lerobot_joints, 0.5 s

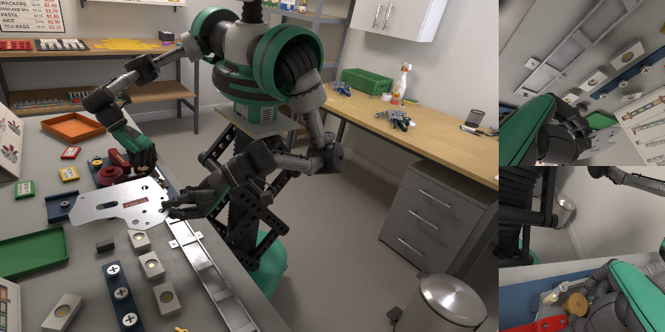R joints 65 19 -73 83 97 -84 -76, 394 37 37, 0 -2 -100, -69 72 -1, 15, tips 15 26 124, 15 69 125, 7 43 67, -10 40 60, -21 40 54. L joints -23 16 30 134 55 -60 164, 431 350 127, 98 -16 9, -6 19 98, 0, tips 15 -42 124, 23 -53 125, 7 -54 125, -10 -43 56, -22 -42 51. Torso joints 303. Base. Camera 598 837 537, -52 -69 -51, -83 55 10
{"right_j1.pos": 64.7, "right_j2.pos": 19.5, "right_j3.pos": -73.0, "right_j4.pos": 82.7, "right_j5.pos": 97.4, "right_j6.pos": -83.6, "right_j7.pos": -76.3, "right_grip.pos": 16, "right_thumb_x.pos": 14.8, "right_thumb_y.pos": 26.1, "right_thumb_z.pos": 124.2, "right_index_x.pos": 15.1, "right_index_y.pos": 68.8, "right_index_z.pos": 125.3, "right_middle_x.pos": 6.8, "right_middle_y.pos": 43.3, "right_middle_z.pos": 67.2, "right_ring_x.pos": -9.6, "right_ring_y.pos": 39.9, "right_ring_z.pos": 59.5, "right_little_x.pos": -21.1, "right_little_y.pos": 39.5, "right_little_z.pos": 54.2, "left_j1.pos": -23.2, "left_j2.pos": 16.4, "left_j3.pos": 30.4, "left_j4.pos": 133.8, "left_j5.pos": 54.6, "left_j6.pos": -60.2, "left_j7.pos": 164.3, "left_grip.pos": 0, "left_thumb_x.pos": 15.0, "left_thumb_y.pos": -42.1, "left_thumb_z.pos": 124.1, "left_index_x.pos": 23.4, "left_index_y.pos": -52.7, "left_index_z.pos": 124.5, "left_middle_x.pos": 6.6, "left_middle_y.pos": -53.6, "left_middle_z.pos": 125.3, "left_ring_x.pos": -9.8, "left_ring_y.pos": -43.3, "left_ring_z.pos": 55.7, "left_little_x.pos": -22.0, "left_little_y.pos": -41.8, "left_little_z.pos": 50.8, "t1.pos": 303.4, "forward.pos": 0.0, "left.pos": 0.0, "turn_left.pos": 0.0}

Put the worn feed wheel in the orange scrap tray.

{"right_j1.pos": 66.9, "right_j2.pos": 25.1, "right_j3.pos": -68.2, "right_j4.pos": 88.6, "right_j5.pos": 100.3, "right_j6.pos": -86.6, "right_j7.pos": -70.3, "right_grip.pos": 0, "right_thumb_x.pos": 15.7, "right_thumb_y.pos": 37.6, "right_thumb_z.pos": 121.3, "right_index_x.pos": 16.1, "right_index_y.pos": 56.0, "right_index_z.pos": 122.4, "right_middle_x.pos": 6.8, "right_middle_y.pos": 44.3, "right_middle_z.pos": 63.4, "right_ring_x.pos": -10.5, "right_ring_y.pos": 41.7, "right_ring_z.pos": 56.8, "right_little_x.pos": -21.2, "right_little_y.pos": 40.9, "right_little_z.pos": 51.6, "left_j1.pos": -23.3, "left_j2.pos": 16.3, "left_j3.pos": 30.4, "left_j4.pos": 133.9, "left_j5.pos": 54.6, "left_j6.pos": -60.1, "left_j7.pos": 164.2, "left_grip.pos": 0, "left_thumb_x.pos": 23.9, "left_thumb_y.pos": -86.0, "left_thumb_z.pos": 95.1, "left_index_x.pos": 19.0, "left_index_y.pos": -34.4, "left_index_z.pos": 115.4, "left_middle_x.pos": 3.8, "left_middle_y.pos": -31.5, "left_middle_z.pos": 112.2, "left_ring_x.pos": -9.9, "left_ring_y.pos": -43.5, "left_ring_z.pos": 55.6, "left_little_x.pos": -21.7, "left_little_y.pos": -41.9, "left_little_z.pos": 50.8, "t1.pos": 303.5, "forward.pos": 0.2, "left.pos": 0.0, "turn_left.pos": 0.0}
